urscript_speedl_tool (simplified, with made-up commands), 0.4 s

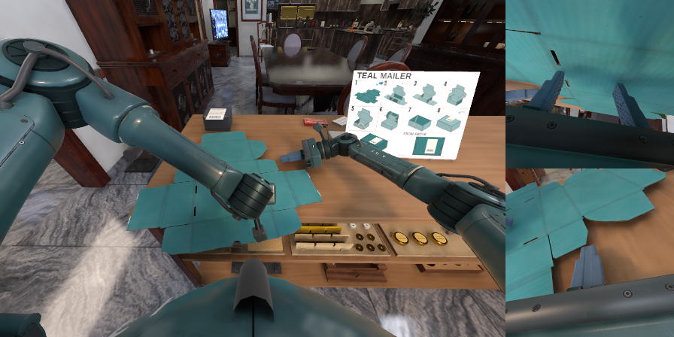R 113 384 481, -93 35 9, 9 1 100, 0. L -5 375 316, 0 75 67, -100 0 -1, 70. Base. Head 0 42. Camera 1224, 0 67 74, 100 0 0

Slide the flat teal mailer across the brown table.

right: speedl(in_tool([0.000, 0.000, 0.000, 0.00, 0.00, 0.00]), a=5)
right: rq_move(255)
left: speedl(in_tool([0.027, -0.001, 0.032, 0.00, 0.00, 0.00]), a=5)
left: rq_move(94)
set_base([0.000, 0.000, 0.000])
set_head([0.00, 0.00])
